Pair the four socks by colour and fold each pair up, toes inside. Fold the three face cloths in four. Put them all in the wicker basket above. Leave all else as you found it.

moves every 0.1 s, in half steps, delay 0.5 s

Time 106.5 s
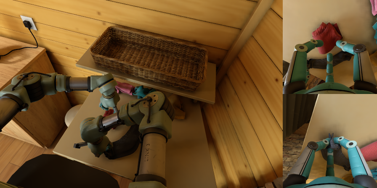C552 R469703322506600501528497596006t500497646i510511647m487509645e522603319 L475687373503599512542488590040t500528646i524486646m476486646e406620348

R518486502
R508492500
hold
hold
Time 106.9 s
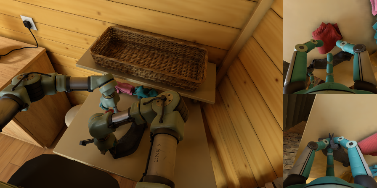C552 R475698323503600501524498597006t500497646i510511647m487509645e532600317 L476687373503599512542488590040t500528646i524486646m476486646e406620348

R500498498
hold
R503498497
hold
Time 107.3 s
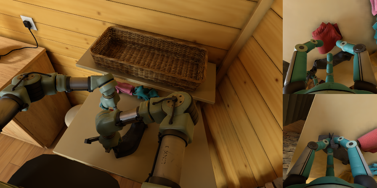C552 R479695324500600500522500598006t500497646i510511647m487509645e537598315 L476687373503599512542488590040t500528646i524486646m476486646e406620348

R503498497
hold
hold
hold
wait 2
